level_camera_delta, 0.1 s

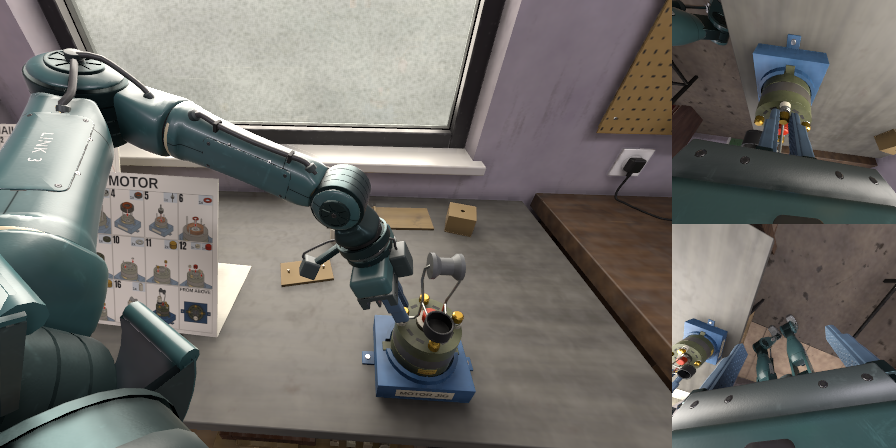R 396 242 37, 0 100 1, 57 0 -82, 110. L 96 377 280, 43 90 -8, 17 0 98, 14. Base. Camera 526, 0 61 79, 100 0 0

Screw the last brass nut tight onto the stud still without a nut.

R500500500 L502500503501542500486 B500500500
